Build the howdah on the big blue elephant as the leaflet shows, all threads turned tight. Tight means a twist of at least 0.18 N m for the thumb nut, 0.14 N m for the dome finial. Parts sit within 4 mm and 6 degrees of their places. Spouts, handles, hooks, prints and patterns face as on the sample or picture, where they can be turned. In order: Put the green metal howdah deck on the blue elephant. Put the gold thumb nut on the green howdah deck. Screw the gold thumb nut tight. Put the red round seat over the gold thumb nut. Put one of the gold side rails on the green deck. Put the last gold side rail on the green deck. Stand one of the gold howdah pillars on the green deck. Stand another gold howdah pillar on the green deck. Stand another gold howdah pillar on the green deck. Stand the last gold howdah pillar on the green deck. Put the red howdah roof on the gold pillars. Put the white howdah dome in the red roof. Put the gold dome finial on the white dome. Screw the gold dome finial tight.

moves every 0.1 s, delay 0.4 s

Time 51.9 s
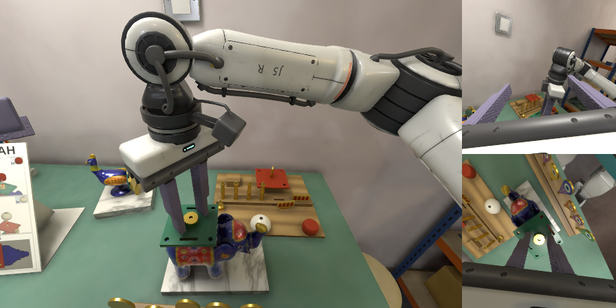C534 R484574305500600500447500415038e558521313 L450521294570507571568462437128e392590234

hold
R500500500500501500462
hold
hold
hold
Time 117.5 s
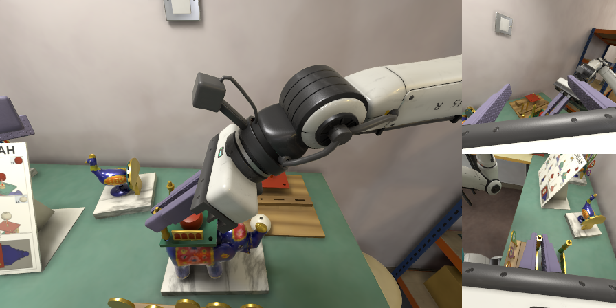C534 R473563296426567503504500600011e598511300 L450521294570507571568462437128e392589234

R500503500
R500502500
Re500499500
hold
hold
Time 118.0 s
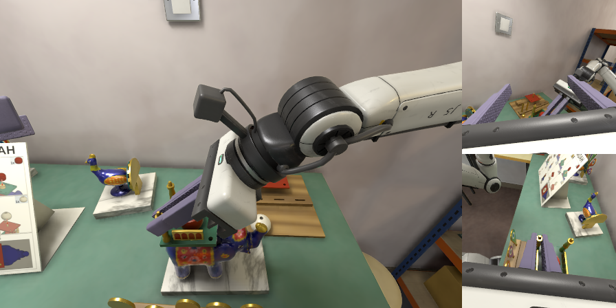C534 R473565296426567503504500600011e597512301 L450521294570507571568462437128e392589234

R500502500499500500511
hold
hold
hold
R500500500
hold
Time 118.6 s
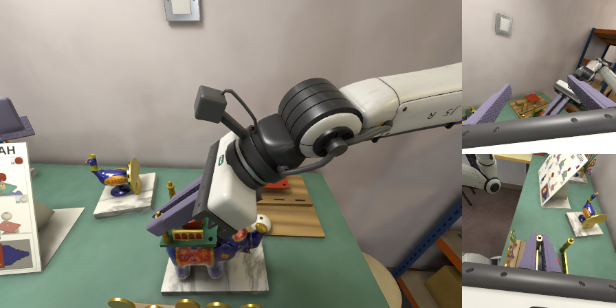C534 R473565296426567503504500600011e598512301 L450521294570507571568462437128e392590234

hold
hold
R503492500501500500507
R507483500
R512476504
R517474511499501500500
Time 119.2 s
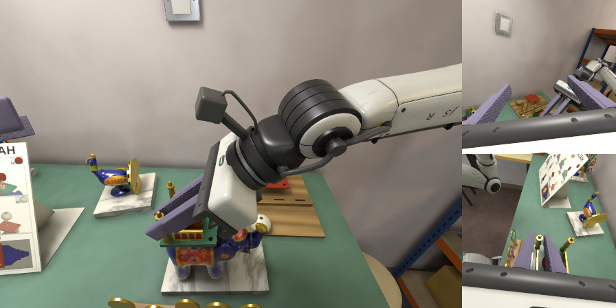C534 R473566296426567503504501600022e598512301 L450521294570507571568462437128e392590234

R522483525499505500500e520505488
R525495538500509500500e521508488
R526508543500511500500e519511489
R525518543500512500500
R524523542500513500500
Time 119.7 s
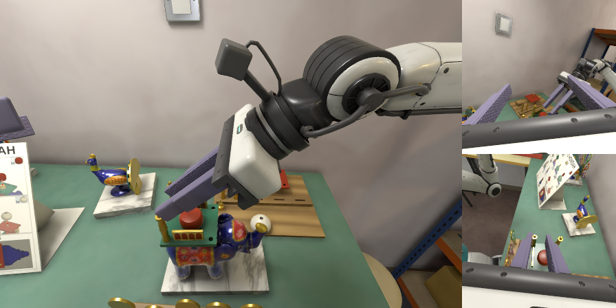C534 R481555302426567505508500600029e606513296 L450521294570507571568462437128e392590234

R524526541500514499500
R524528540501514499500
R523529539501513500500
R522529538500513500500
R520528535500512500500
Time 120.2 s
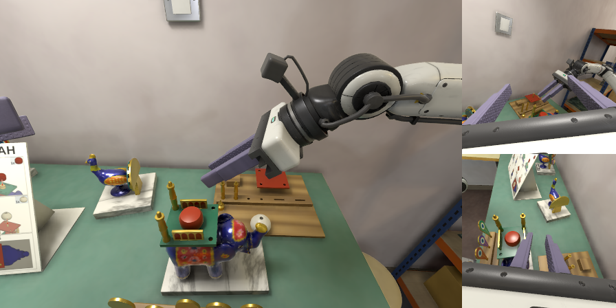C534 R494564325429567522530501595029e614520291 L450521294570507571568462437128e392590234

R518527531500510500500
R514525526501507500500e499505502
R508523520501504499500
R503520514
R500517508500501500500
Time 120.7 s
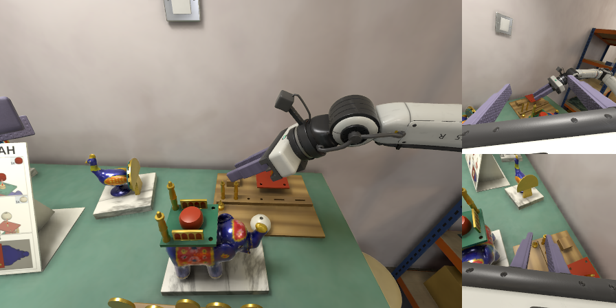C534 R505580345435567537550501586029e617527291 L450521294570507571568462437128e392590234

R498513504
R497507501
hold
hold
hold
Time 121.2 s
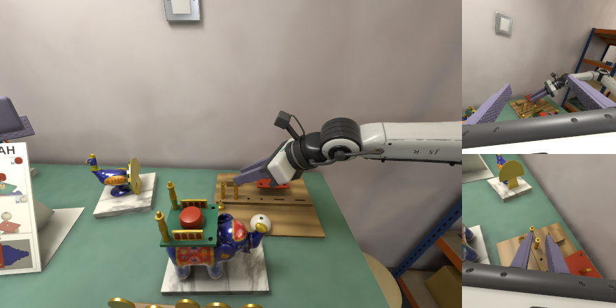C534 R507590352437567540554500584029e615529293 L450521294570507571568462437128e392590234

R498508502
R495516504
R494520504
R494518504
R495515503
R497510502
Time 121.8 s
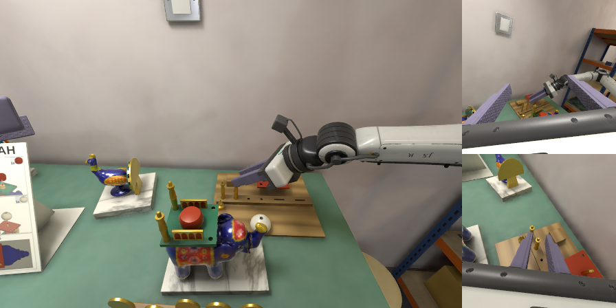C534 R505593352437567540554500584029e614531295 L450521294570507571568462437128e392590234

R498505501
hold
hold
hold
R500500500500500500471
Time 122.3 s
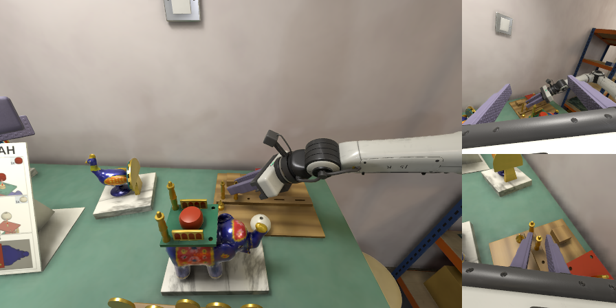C534 R503601354437567540554500584029e611534298 L450521294570507571568462437128e392590234

hold
hold
hold
hold
hold
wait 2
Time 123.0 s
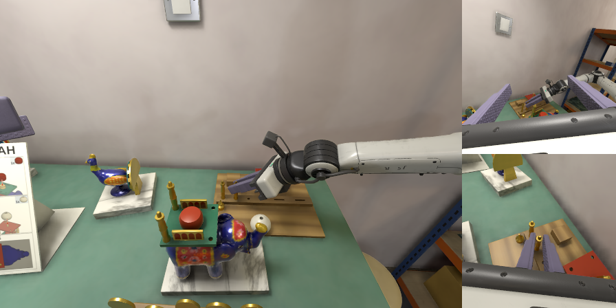C534 R503601354437567540554500584011e611534298 L450521294570507571568462437128e392590234

R501493500
R500484499e500488498
R499474498e502484496
R497469494500498500500e503487495
R495465484500495500500
R492462474500492500500
R490463468500491500500
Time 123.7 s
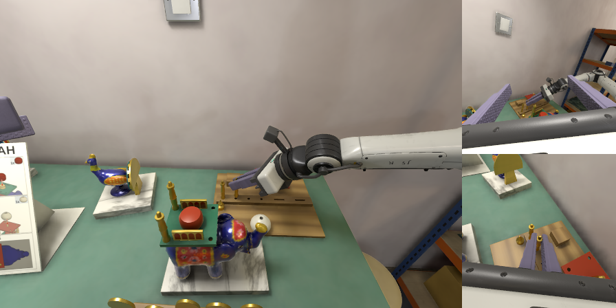C534 R503595353437567540554500584011e611530297 L450521294570507571568462437128e392590234

R488465466500490500500
R488466464500489500500
R488467463500489500500
R488469463500490501500e501488495
R488472464499490501500
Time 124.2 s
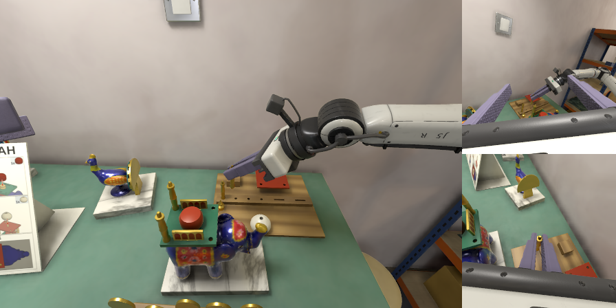C534 R499575340433567531542499591011e614524293 L450521294570507571568462437128e392590234

R490476467499492500500
R491482471500494500500
R493493478500496500500
R496504486
R498510494
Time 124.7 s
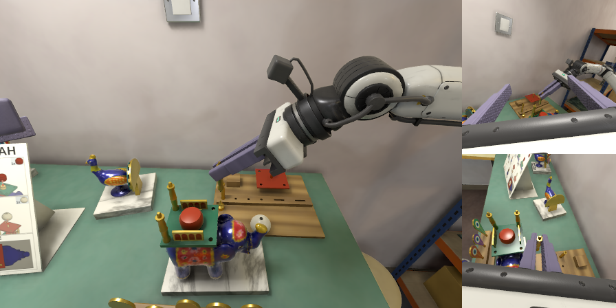C534 R493560320428567518525500597011e615519291 L450521294570507571568462437128e393590234

R499511498
R500507500
hold
hold
hold
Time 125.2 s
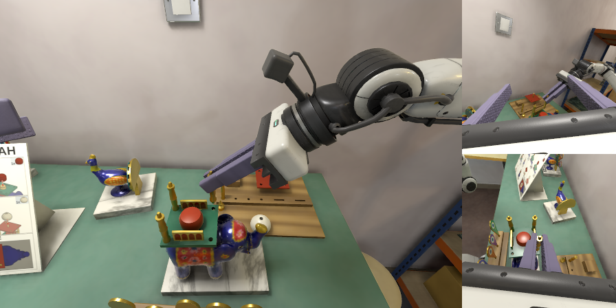C534 R491561313427567516521500598011e614518291 L450521294570507571568462437128e392590234

R500502501
R500504501
R500504500
R500503500
R500503500
R500504500
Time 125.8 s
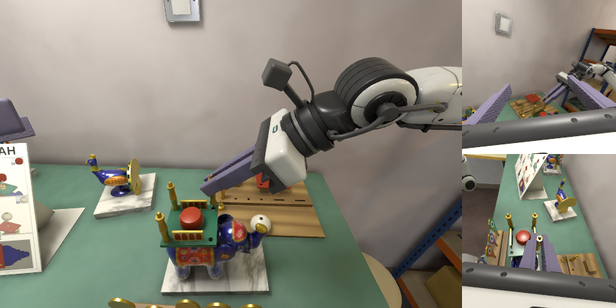C534 R491562314427567516521500598011e614519291 L450521294570507571568462437128e392590234

R500505500
R500505500
R500505500
R500504500
hold
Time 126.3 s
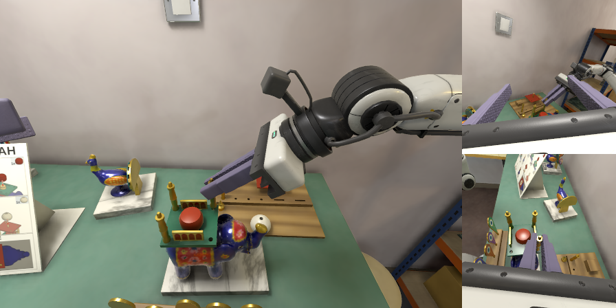C534 R491564314427567516521500598011e614520291 L450521294570507571568462437128e392590234

hold
R500501500500500500511
hold
hold
hold
hold
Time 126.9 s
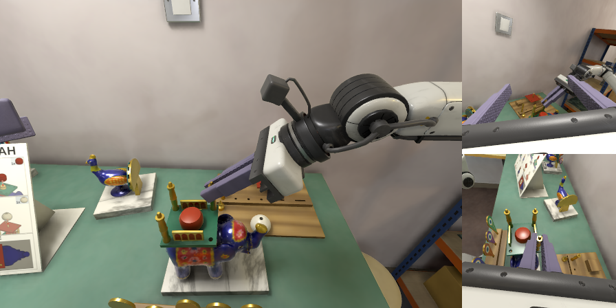C534 R491566314427567516521500598011e614520292 L450521294570507571568462437128e393590234

hold
R503491499500500500507
R507482499e505494492
R511474505500501500500
R512473514500503500500
R510490529500507500500
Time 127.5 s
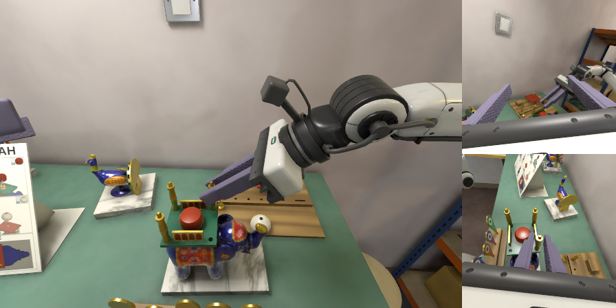C534 R491565313427567516521500598029e615520291 L450521294570507571568462437128e393590234

R506512542500510500500
R505528545500511500500
R505535542500512500500
R505538538500512500500e492504509
R504539536500511500500
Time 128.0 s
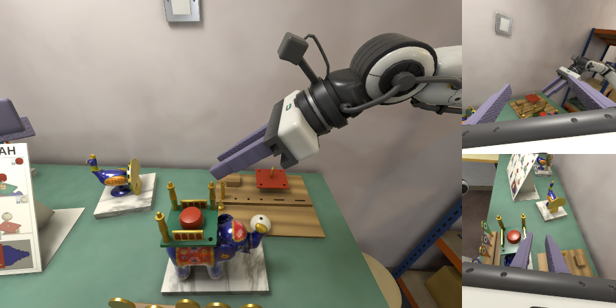C534 R496558325429567523530500595029e616519289 L450521294570507571568462437128e392590234

R503536532501510500500
R502533526501509500500
R499528519500506500500
R498524513
R497519507
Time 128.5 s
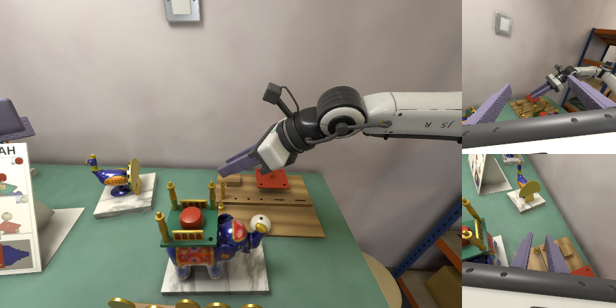C534 R498578346435567536549500587029e612523295 L450521294570507571568462437128e392590234

R497513504
R497507501
hold
R500500500
hold
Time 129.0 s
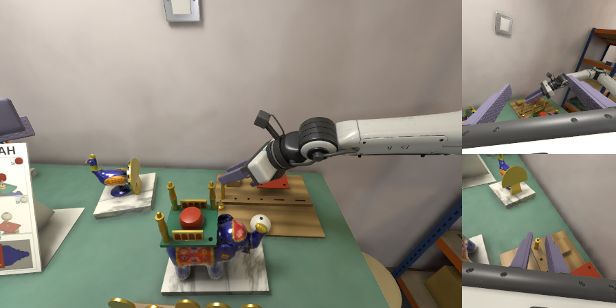C534 R497590352437567539553500585029e608527299 L450521294570507571568462437128e392590234

R500501501
R498508502e496501503
R495516503e492503506
R494519504
R494518503501500500500
R496515503
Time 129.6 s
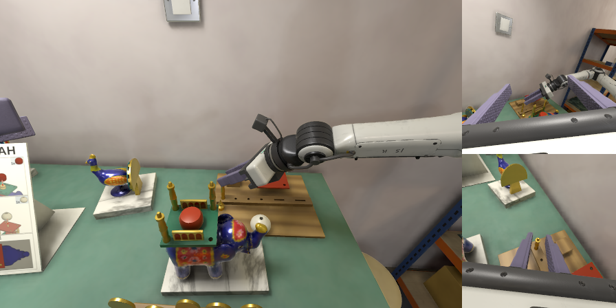C534 R496592352437567540553500585029e607528300 L450521294570507571568462437128e392590234

R497510502
R498505501
hold
hold
hold
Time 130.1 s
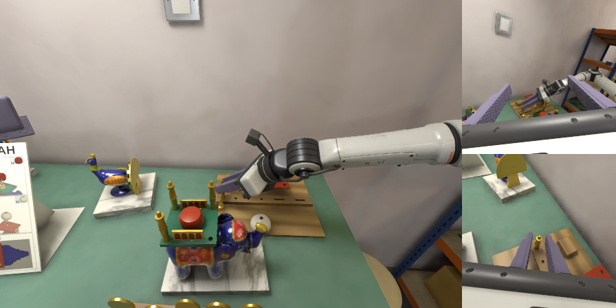C534 R494600354437567540553499585029e603532303 L450521294570507571568462437128e392589234

R500500500500500500471
hold
hold
hold
hold
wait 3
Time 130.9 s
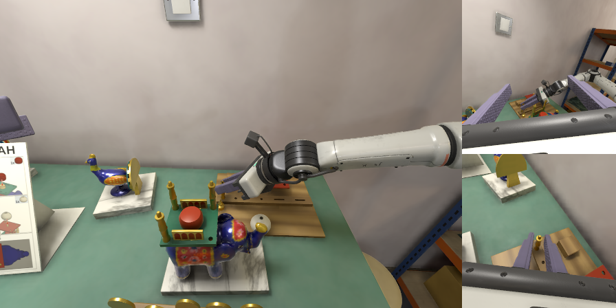C534 R493601354437567540553499585011e603532303 L450521294570507571568462437128e392589234

R500492500
R500483500
R501473497e503483495
R504467491
R509465480500496500500
R514466469500491500500
R517469461500488500500
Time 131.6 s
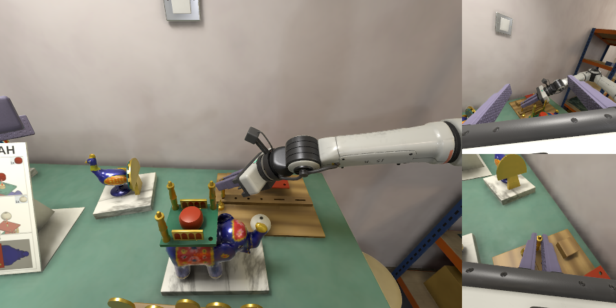C534 R493596354437567540553500585011e604528302 L450521294570507571568462437128e392589234

R516472457499487500500
R512473455499486500500
R507473454500486500500
R499473454500486500500e511497486
R492473454499486500500e502492494
